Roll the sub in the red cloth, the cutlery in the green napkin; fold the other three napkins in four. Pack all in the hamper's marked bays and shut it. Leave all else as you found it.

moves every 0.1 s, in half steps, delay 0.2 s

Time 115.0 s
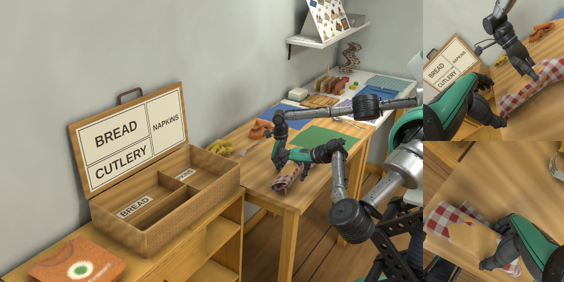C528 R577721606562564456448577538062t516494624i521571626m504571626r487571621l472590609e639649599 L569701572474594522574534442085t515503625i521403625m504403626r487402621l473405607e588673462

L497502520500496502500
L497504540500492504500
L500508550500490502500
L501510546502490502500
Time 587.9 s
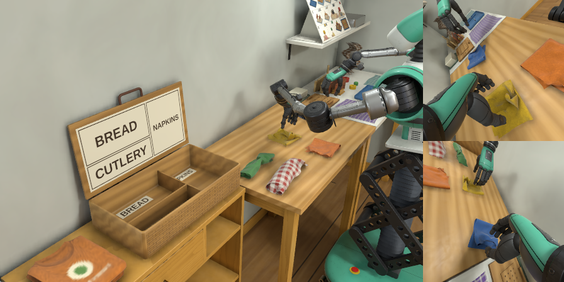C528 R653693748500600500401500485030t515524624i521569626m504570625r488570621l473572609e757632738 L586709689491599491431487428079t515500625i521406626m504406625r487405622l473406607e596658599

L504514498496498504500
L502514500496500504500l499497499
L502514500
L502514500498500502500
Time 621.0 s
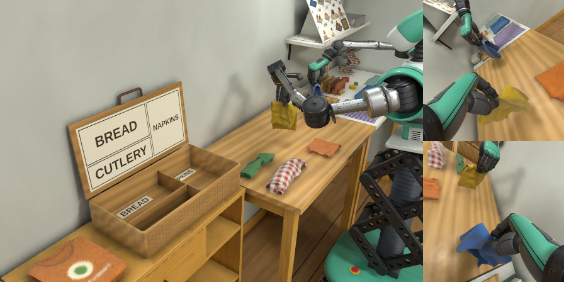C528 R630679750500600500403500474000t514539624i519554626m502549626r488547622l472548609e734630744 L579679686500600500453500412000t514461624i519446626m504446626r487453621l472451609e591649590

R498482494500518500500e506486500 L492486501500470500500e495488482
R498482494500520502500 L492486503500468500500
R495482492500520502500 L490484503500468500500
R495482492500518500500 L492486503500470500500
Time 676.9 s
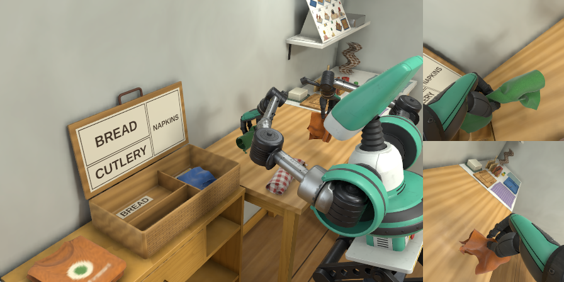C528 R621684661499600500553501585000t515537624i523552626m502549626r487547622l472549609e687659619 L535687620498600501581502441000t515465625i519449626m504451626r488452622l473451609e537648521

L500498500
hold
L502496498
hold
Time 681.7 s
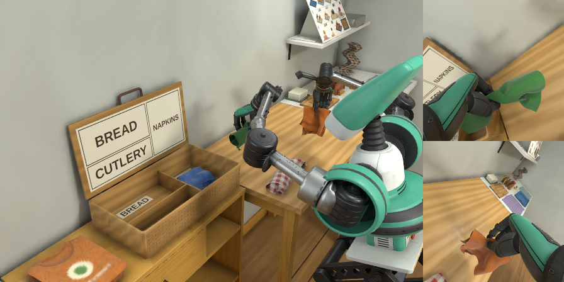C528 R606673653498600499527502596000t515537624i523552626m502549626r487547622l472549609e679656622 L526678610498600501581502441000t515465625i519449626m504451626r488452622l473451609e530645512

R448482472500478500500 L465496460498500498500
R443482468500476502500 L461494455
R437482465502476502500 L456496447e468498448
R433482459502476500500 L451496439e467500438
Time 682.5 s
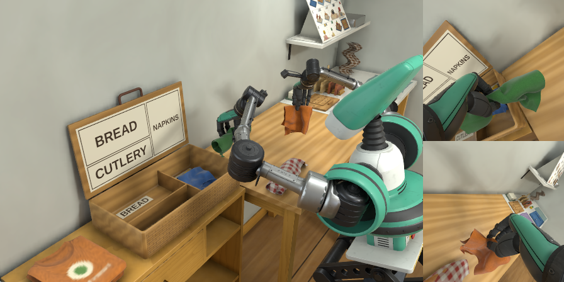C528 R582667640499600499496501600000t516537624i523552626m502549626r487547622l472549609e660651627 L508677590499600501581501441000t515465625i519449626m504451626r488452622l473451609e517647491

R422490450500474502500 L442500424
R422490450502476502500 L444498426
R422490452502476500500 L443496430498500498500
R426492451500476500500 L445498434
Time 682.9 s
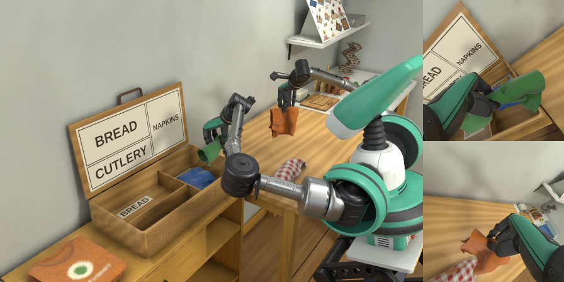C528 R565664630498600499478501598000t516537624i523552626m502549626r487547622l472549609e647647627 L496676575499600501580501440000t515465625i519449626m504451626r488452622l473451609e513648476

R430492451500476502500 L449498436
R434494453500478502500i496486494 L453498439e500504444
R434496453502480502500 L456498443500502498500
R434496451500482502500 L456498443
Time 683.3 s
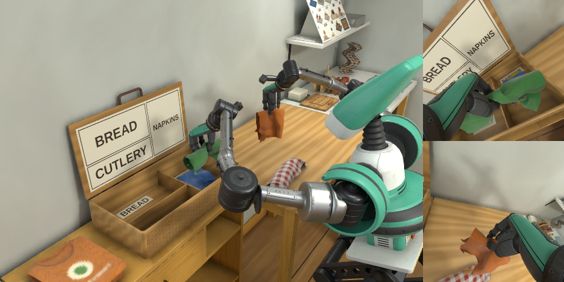C528 R548662619499600499460501592000t515538624i521553626m502549626r487547622l472549609e634645625 L484676560500600500580500440000t515465625i519449626m504451626r488452622l473451609e512650464

R432498449500482500500 L456500443498500498500
R438498450502484500500 L458498449
R455500465502488502500e453516483 L467500458
R481498487e522416478 L473500466e504502476
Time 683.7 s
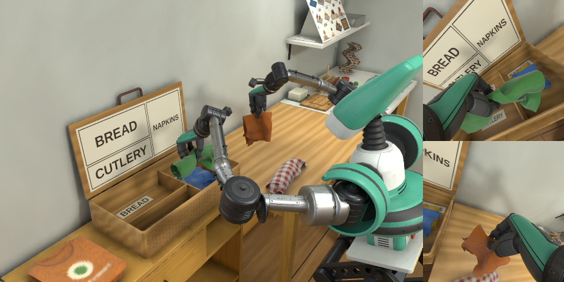C528 R535662610499600499450500587000t515538624i519553626m502549626r487547622l472549609e621644620 L476676550501600499580499440000t515465625i519449626m504451626r488452622l473451609e513652455

Re537412487 L478500472498502498500e505498480
R509490507498504502500 L486494479
L497498490500500500500
hold
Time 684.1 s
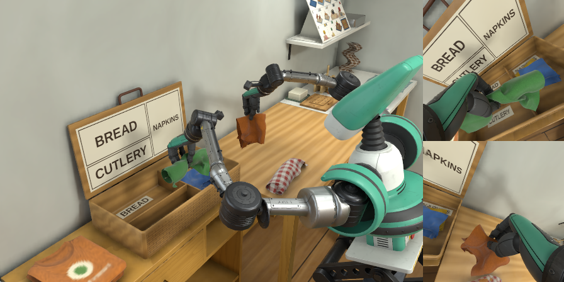C528 R533661609498600499449500586000t515538624i519553626m502549626r487547622l472549609e623633618 L471676544502600498579498439000t515465625i519449626m504451626r488452622l473451609e514652451

hold
hold
L502496500
hold
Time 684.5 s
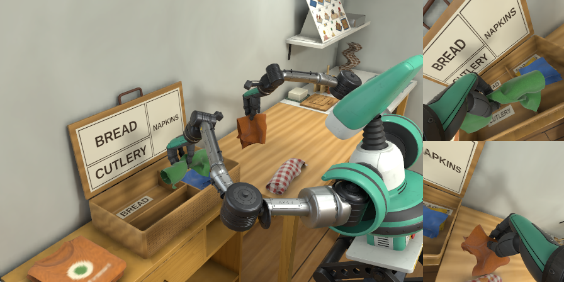C528 R533662609498600499449500586000t515538624i519553626m502549626r487547622l472549609e623634618 L471677543502600498580498439000t515465625i519449626m504451626r488452622l473451609e514652451

hold
hold
hold
hold
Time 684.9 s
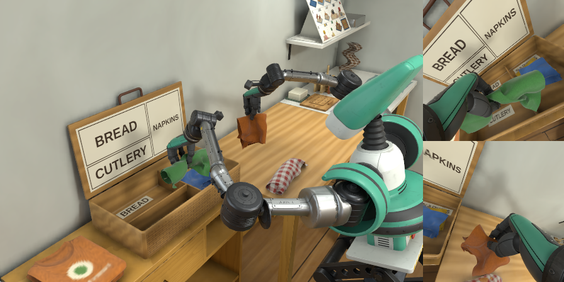C528 R533662609498600499449500586000t515538624i519553626m502549626r487547622l472549609e623634618 L471676543502600498580498439000t515465625i519449626m504451626r488452622l473451609e514652451

hold
hold
hold
hold
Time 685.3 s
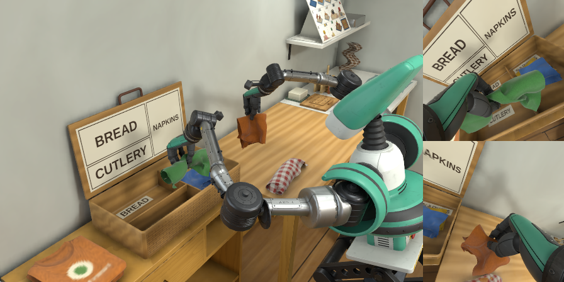C528 R533662609498600499449500586000t515538624i519553626m502549626r487547622l472549609e623634618 L471676543502600498580498439000t515465625i519449626m504451626r488452622l473451609e514652451

hold
hold
hold
hold
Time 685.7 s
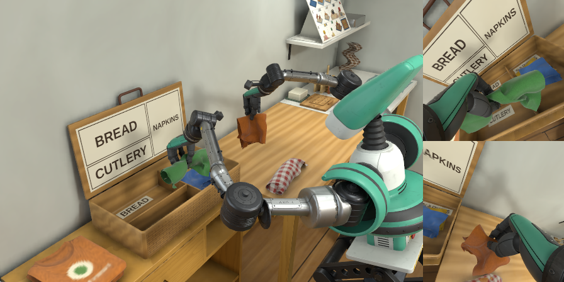C528 R533662609498600499449500586000t515538624i519553626m502549626r487547622l472549609e623634618 L471676543502600498579498439000t515465625i519449626m504451626r488452622l473451609e514652451

hold
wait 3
R476498478502492502500e475510490 L487498483e498516494
R451500458504486502500e454508479 L473500466e499518484
R438502446504482500500e446502472 L465504458500500498500e502514478
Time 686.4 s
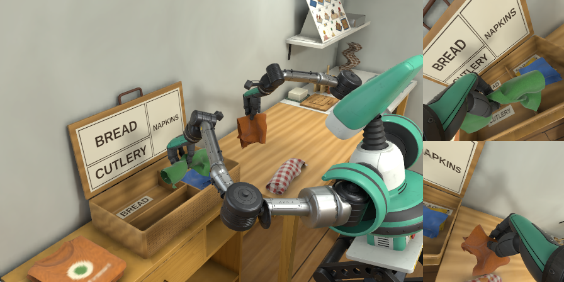C528 R530662606498600500446499584000t515538624i519553626m502549626r487547622l472549609e622634617 L469677541502600498580498439000t515465625i519449626m504451626r488452622l473451609e514653450

R440492446504482502500 L467494462500502498500
R448500450504482502500 L475502464
R453502455504482504500 L478504468498500498500
R453502459502482504500 L476504472
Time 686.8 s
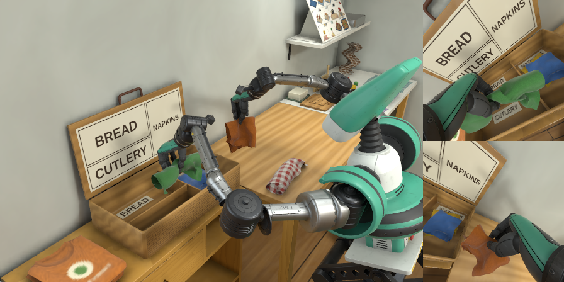C528 R519662597498600502437497577000t515538624i519553626m502549626r487547622l472549609e611634611 L463677534503600498579496439000t515465625i519449626m504451626r488452622l473451609e514655446

R453504461502482502500 L478506476498500498500
R457504463502486500500 L482506477
R461502465500490500500e468496468 L484508479498500498500
R463504467498492498500e472496468 L487512481498500496500
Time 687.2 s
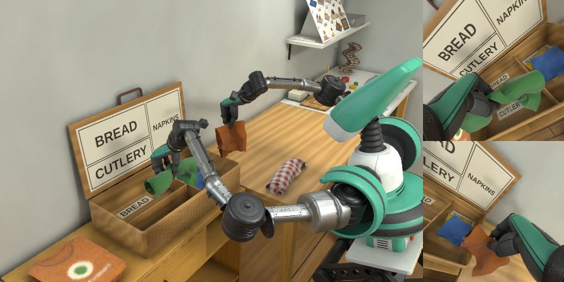C528 R509663589497600504428495569000t515538624i519553626m502549626r487547622l472549609e603635605 L459678529504600497579495439000t515465625i519449626m504451626r488452622l473451609e515656444

R466504468498492498500 L487514483
R468508472498492498500 L487516485498500498500
R468508474498492498500 L489518487498500498500
R472508476498492498500 L491520491498500496500
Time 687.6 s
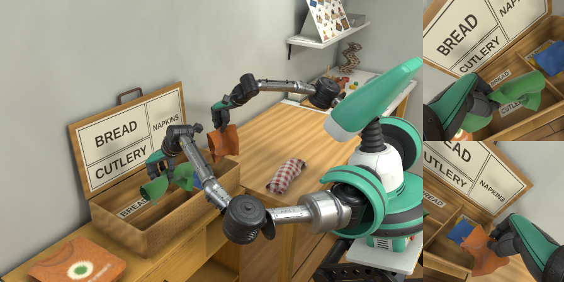C528 R501664583498600502424498565000t515538624i519553626m502549626r487547622l472549609e597635599 L456681525506600495579492439000t515465625i519449626m504451626r488452622l473451609e515657443

R476508480498492498500 L493520492
R485506487 L498512496498500498500
L500504498
hold
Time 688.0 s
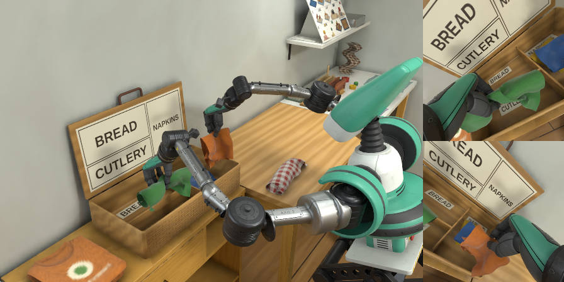C528 R496666578500600500421500561000t516538624i519553626m502549626r487547622l472549609e593637594 L454686523508599494579490439000t515465625i519449626m504451626r488452622l473451609e515658443

hold
hold
hold
R502498502
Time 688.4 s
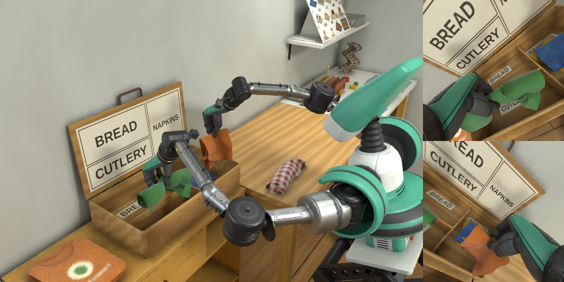C528 R496666578500600500421500561000t516538624i519553626m502549626r487547622l472549609e593637594 L454686523508599493579490439000t515465625i519449626m504451626r488452622l473451609e515658443

R502496502 L500500502
hold
L500498500
hold
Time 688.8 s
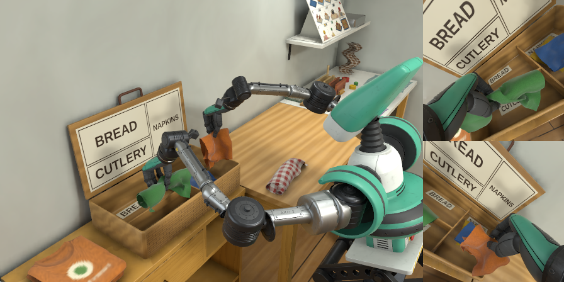C528 R496665579500600500421500561000t516538624i519553626m502549626r487547622l472549609e593637594 L454686524508599493579489439000t515465625i519449626m504451626r488452622l473451609e515658444

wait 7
Re496512502 L502518500e499522492
L504538498502502502500
L504550498
L502536498
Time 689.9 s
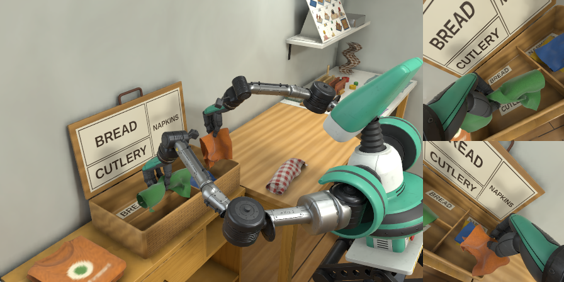C528 R496666579500600500421500561000t516538624i519553626m502549626r487547622l472549609e592639594 L455691523508599494578490439000t515465625i519449626m504451626r488452622l473451609e514662442

L506540496
L506538496
L502536500
L500536500
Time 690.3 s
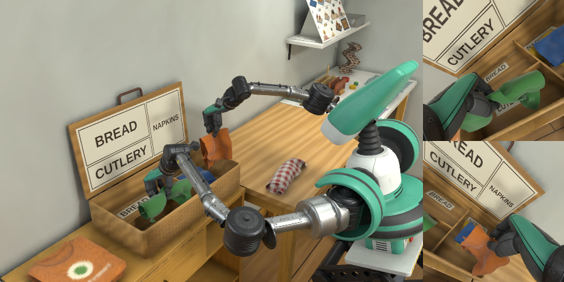C528 R496665579500600501421499561000t516538624i519553626m502549626r487547622l472549609e593638594 L455697523507600494578491438000t515465625i519449626m504451626r488452622l473451609e515664440

L502534500
L504532498
L504530498
L502528498
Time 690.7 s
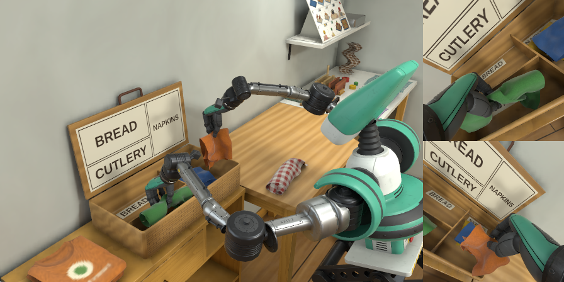C528 R496665579500600500421500561000t516538624i519553626m502549626r487547622l472549609e593638594 L455705523507600494578491438000t515465625i519449626m504451626r488452622l473451609e516667439

L502526500
L502522500
L502514500
hold
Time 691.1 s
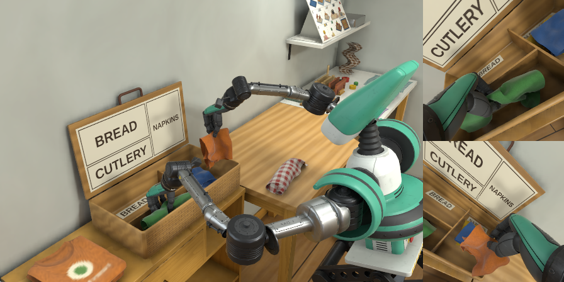C528 R496665579500600500421500561000t516538624i519553626m502549626r487547622l472549609e593638594 L455711523507600494578491438000t515465625i519449626m504451626r488452622l473451609e516668438

hold
hold
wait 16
Re496512502 L502506498502500502500e499518492
L502514498
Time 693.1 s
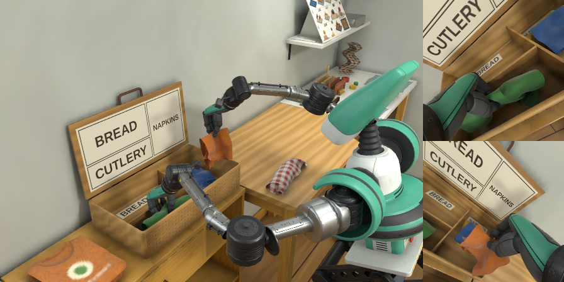C528 R496665579500600500421500561000t516538624i519553626m502549626r487547622l472549609e593638594 L456713523507600494578491438000t515465625i519449626m504451626r488452622l473451609e516668438

L502520498500500502500
L500510500
L506516498502500502500
L504518498
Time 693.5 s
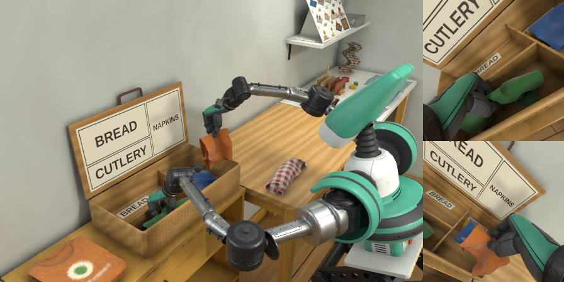C528 R496665579500600500421500561000t516538624i519553626m502549626r487547622l472549609e592639594 L456716523506600495578493438000t515465625i519449626m504451626r488452622l473451609e516671437

L502520498502500502500
L500518498
L502510498
L502502500
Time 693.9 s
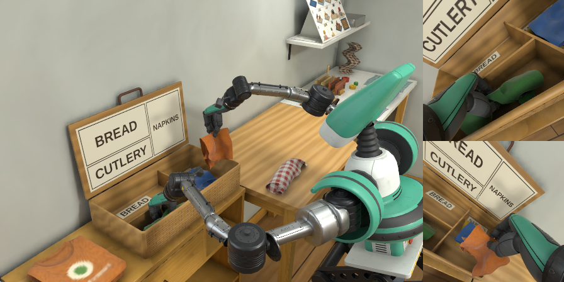C528 R496665579500600500421500561000t516538624i519553626m502549626r487547622l472549609e592640594 L456720522505600497578494438000t515465625i519449626m504451626r488452622l473451609e517673435

hold
hold
hold
hold
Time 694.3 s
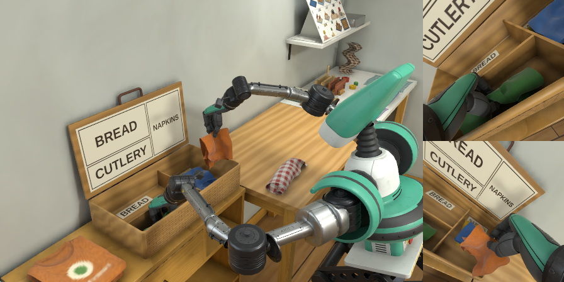C528 R496665579500600500421500561000t516538624i519553626m502549626r487547622l472549609e592640594 L456721522504600497578494438000t515465625i519449626m504451626r488452622l473451609e517673435

hold
Lt502481493i501510496m500502497r499496500l499495501
Lt500497498i502494500m499489500r499490500l498489501
Lt500510499i501484500m500484500r500480500l499477500
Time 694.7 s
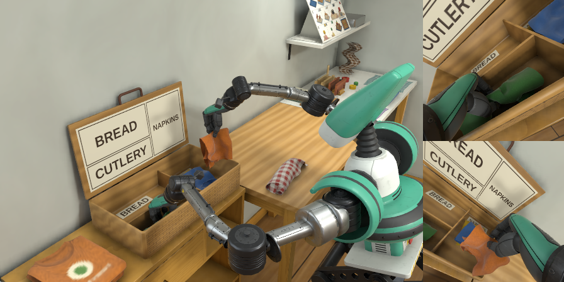C528 R496665579500600500421500561000t516538624i519553626m502549626r487547622l472549609e592640594 L456721522505600497578494438000t515465625i519449626m504451626r488452622l473451609e517673435

Lt499514500i500482499m500487499r501484500l501483499
Lt499513501i500485499m500488500r501491499
Lt500505501i500494500m500485501r500495499l501496499
Lt500505500m500481501r500495500
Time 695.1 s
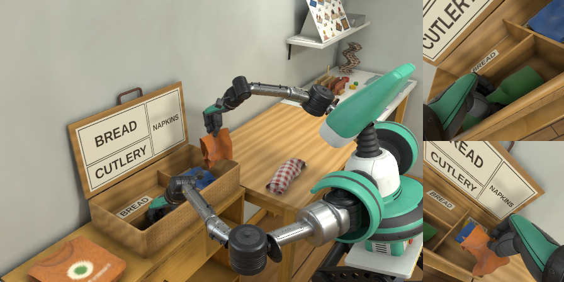C528 R496665578500600501421499561000t516538624i519553626m502549626r487547622l472549609e592640594 L457721522505600497579494438022t515473624i521431625m504442623r488433622l472429609e517673435

Lt500505500m500479501r500494500
Lt500507500m500477502
L498496504502502504500t500509501m500475503r499496500
Lt501511501m500474503
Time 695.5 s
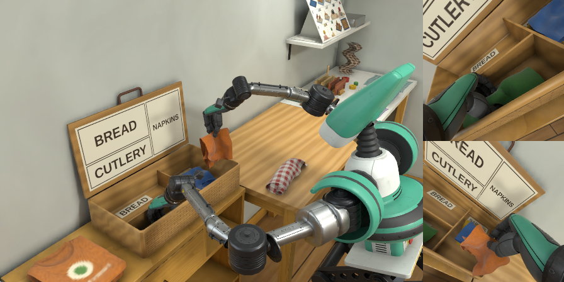C528 R496665578500600501421499561000t516538624i519553626m502549626r487547622l472549609e592640594 L457721521506600496579493439021t515470624i521429626m504439622r488430621l472427609e517673435

Lt501512501m500473502
Lt501513501m499472502
Lt501514500m499471501
Lt502515500m499470501r500498501
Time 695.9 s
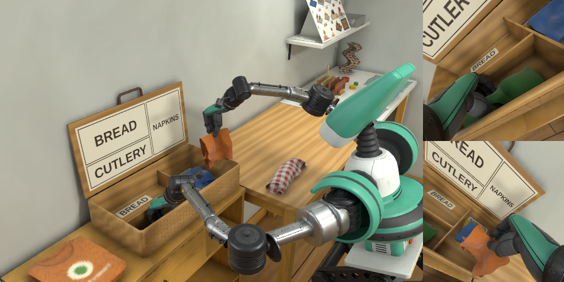C528 R496665579500600500421499561000t516538624i519553626m502549626r487547622l472549609e592640594 L457721521507600496579492439023t514471624i521429626m505437624r487428621l472427609e517673436

Lt502516500
Lt502518500
Lt502519500
Lt502520500m499471500r500501500
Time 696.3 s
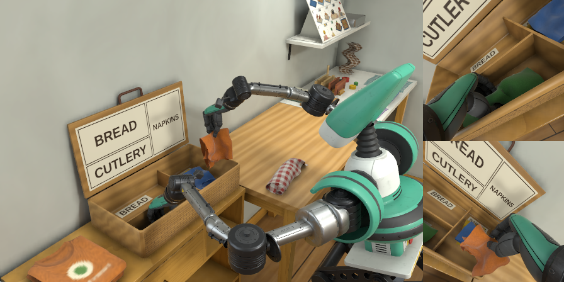C528 R496665579500600500421499561000t516538624i519553626m502549626r487547622l472549609e592640594 L457721522507600496579492439023t515471624i521429626m504435625r487427622l472427609e517673436

Lt502521500
Lt502522500
Lt502523499r500501499
Lt502523499
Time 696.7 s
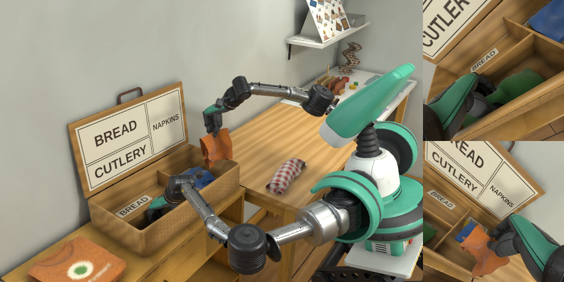C528 R496665579500600500421499561000t516538624i519553626m502549626r487547622l472549609e592640594 L457721522507600496579492439024t515472624i521429626m504436625r487428622l472427609e517673436

Lt501523499m499471500
hold
Lt499511499i500502499m499491501r500504500l500504500
Lt499501499i500504499m500498501r500508500l500509500
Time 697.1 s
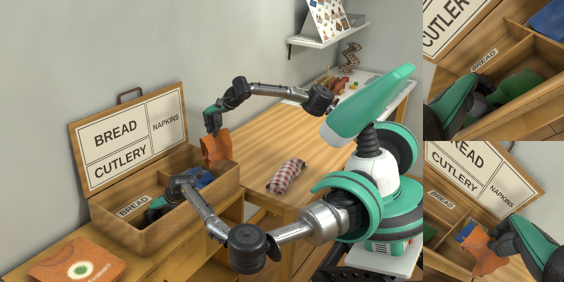C528 R496665579500600500421499561000t516538624i519553626m502549626r487547622l472549609e592640594 L457721522506600496579492439027t516475624i521429626m504436624r487429621l472427609e517673436

Lt500494498i500507499m500501500r500508500
L500496502i500507499m500501500r500507500l500507500
Lt501499500i500504500r500505500l500505500
Lt500502501m500500501r500504500l500504500
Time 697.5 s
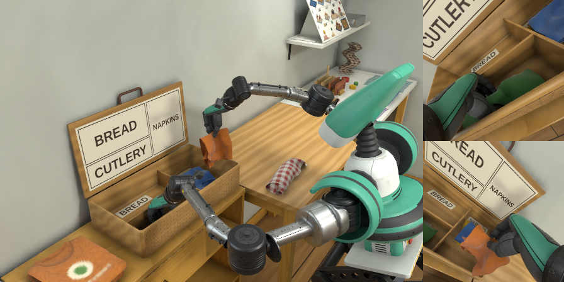C528 R496665579500600500421500561000t516538624i519553626m502549626r487547622l472549609e592640594 L456720522505600497578495438015t516469622i521437624m504441624r487439621l472437609e517673435

Lt500503501m500500501r500503500l500503500
Lm500501501r500503500l500502500
Lt500503501i500499501l500502500
Lr500502500
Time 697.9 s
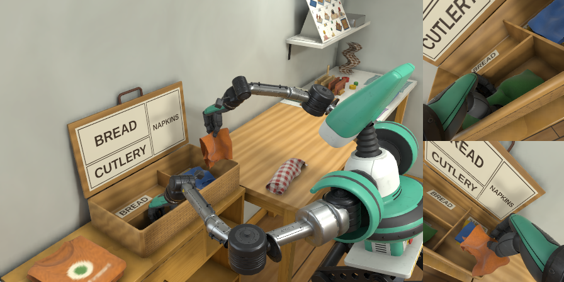C528 R496665579500600500421500561000t516538624i519553626m502549626r487547622l472549609e592640594 L456720522504600497578495438017t516472624i521437625m504441625r487443621l472441609e517673435

L502498500i500501500m500501500r500502500l500502500
Lt500499500i500502500r500502500
Lm500501500l500502500
L500496498m500501500
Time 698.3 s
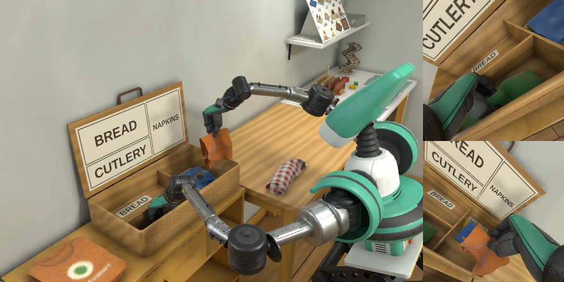C528 R496665579500600500421500561000t516538624i519553626m502549626r487547622l472549609e592640594 L456720522504600497578495438018t515473624i521438625m504442625r487445622l472443609e517673435

L500496498i500501500m500501500r500502500
L500490500m500501500
L502484500t500499500i500501500m500501500l500501500
L502480500
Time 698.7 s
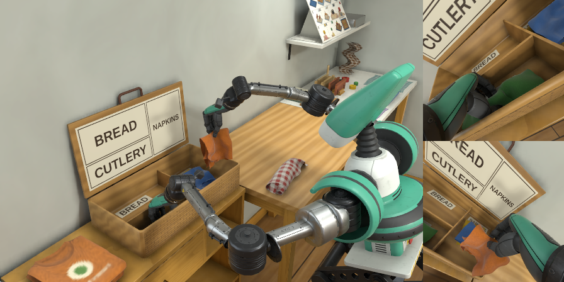C528 R496665579500600500421500561000t516538624i519553626m502549626r487547622l472549609e592640594 L456719522504600497578495438016t516472624i521439625m504443625r487447622l472444609e517672435

L500480500i500501500m500501500
L500480500r500501500
L500478500t499499500m500501500l500501500
L500480500i500501500
